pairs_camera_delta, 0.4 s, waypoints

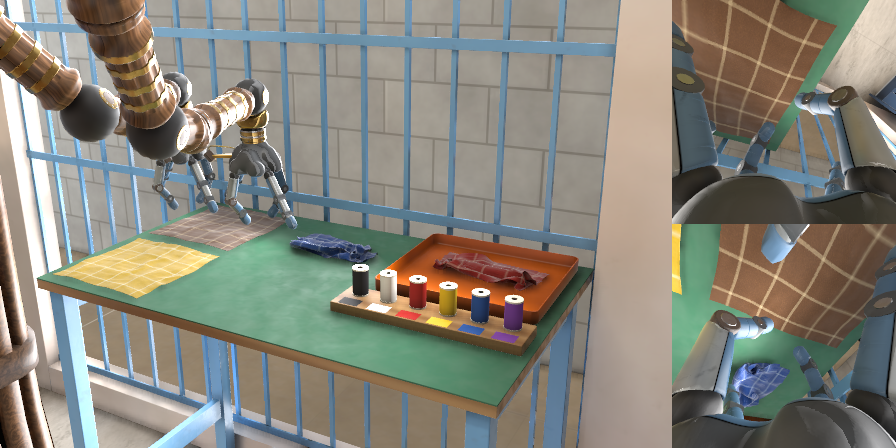R -184 -24 1848, 4 93 35, 80 -24 56, 49, tips 0 -34 179, 143 0 160, 0 35 178, -143 0 160. L -379 -62 1964, 4 93 35, -80 24 -55, 50, tips 0 35 179, 143 0 160, 0 -35 179, -145 0 159. Base. Camera 618, -2 -94 -33

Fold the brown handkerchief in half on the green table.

R: position x=-5 y=+13 z=+9 rotation rx=-1.0 ry=-0.2 rz=+0.7 grip=+1 thumb thumb_x=+0 thumb_y=+0 thumb_z=+0 index index_x=+4 index_y=+0 index_z=-3 middle middle_x=+0 middle_y=+1 middle_z=+0 ring ring_x=-2 ring_y=+0 ring_z=-2 | L: position x=+6 y=+15 z=+3 rotation rx=-0.5 ry=-0.2 rz=+0.6 grip=-1 thumb thumb_x=+0 thumb_y=+0 thumb_z=+0 index index_x=+1 index_y=+0 index_z=-1 middle middle_x=+0 middle_y=+0 middle_z=+0 ring ring_x=-2 ring_y=+0 ring_z=-2 | base forward=+0 left=+0 turn_left=+0.0
